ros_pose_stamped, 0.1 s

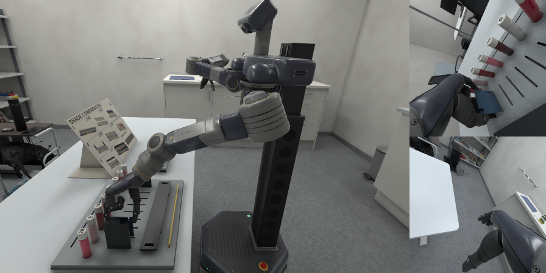R 222 -671 266, 0 0 -100, 77 -64 0, 96, tips 15 -12 123, 21 106 124, 4 106 125, -13 107 122, -28 104 102. L 502 467 87, 0 43 -90, -100 -1 -1, 39, tips 15 -10 124, 16 -83 126, 6 -44 68, -10 -41 61, -21 -40 54. Base. Camera 288 955 550, -3 -92 -38, -100 2 4
right_pose: {position: {x: 0.2221, y: -0.6705, z: 0.2658}, orientation: {x: 0.907, y: 0.422, z: 0.001, w: 0.001}}
right_gripper: {position: 0.0960}
right_thumb: {thumb_x: 0.0150, thumb_y: -0.0120, thumb_z: 0.1231}
right_index: {index_x: 0.0211, index_y: 0.1057, index_z: 0.1242}
right_middle: {middle_x: 0.0040, middle_y: 0.1063, middle_z: 0.1253}
right_ring: {ring_x: -0.0125, ring_y: 0.1067, ring_z: 0.1216}
right_little: {little_x: -0.0281, little_y: 0.1044, little_z: 0.1022}
left_pose: {position: {x: 0.5015, y: 0.4673, z: 0.0868}, orientation: {x: -0.692, y: 0.687, z: 0.156, w: 0.159}}
left_gripper: {position: 0.0388}
left_thumb: {thumb_x: 0.0151, thumb_y: -0.0095, thumb_z: 0.1245}
left_index: {index_x: 0.0157, index_y: -0.0828, index_z: 0.1256}
left_middle: {middle_x: 0.0064, middle_y: -0.0437, middle_z: 0.0678}
left_ring: {ring_x: -0.0101, ring_y: -0.0406, ring_z: 0.0606}
left_little: {little_x: -0.0211, little_y: -0.0405, little_z: 0.0543}
base: {forward: 0.0000, left: 0.0000, turn_left: 0.000}

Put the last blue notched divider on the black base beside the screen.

right_pose: {position: {x: 0.2221, y: -0.6707, z: 0.2657}, orientation: {x: 0.907, y: 0.422, z: 0.001, w: 0.000}}
left_pose: {position: {x: 0.5014, y: 0.4613, z: 0.1182}, orientation: {x: -0.692, y: 0.687, z: 0.156, w: 0.159}}
left_gripper: {position: 0.0240}
left_thumb: {thumb_x: 0.0163, thumb_y: -0.0294, thumb_z: 0.1226}
left_index: {index_x: 0.0169, index_y: -0.0641, index_z: 0.1236}
left_middle: {middle_x: 0.0064, middle_y: -0.0437, middle_z: 0.0648}
left_ring: {ring_x: -0.0101, ring_y: -0.0416, ring_z: 0.0576}
left_little: {little_x: -0.0211, little_y: -0.0405, little_z: 0.0523}
base: {forward: -0.0001, left: 0.0001, turn_left: 0.000}
